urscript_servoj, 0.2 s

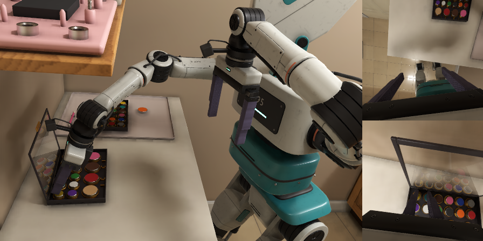R joints 95 9 -111 51 -93 65 59, 697 -119 35, 38 -9 -92, -23 -97 0, 28. L joints 126 25 -79 109 -50 101 -89, 290 64 294, 0 0 -100, 0 -100 0, 128. Torso joints 303. Base. Camera 713 643 683, -40 -78 -49, -91 40 11
servoj([1.6662, 0.1486, -1.9454, 0.8871, -1.6165, 1.1261, 1.0322]) # right
rq_move(199) # right
servoj([2.1992, 0.4418, -1.3874, 1.9066, -0.8716, 1.7692, -1.5491]) # left
rq_move(0) # left
set_torso([0.303])
set_base([0.000, 0.000, 0.0000])

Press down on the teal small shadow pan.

servoj([1.6913, 0.1588, -1.9347, 0.9016, -1.6054, 1.1498, 1.0243]) # right
servoj([2.2010, 0.4417, -1.3861, 1.9067, -0.8698, 1.7700, -1.5478]) # left
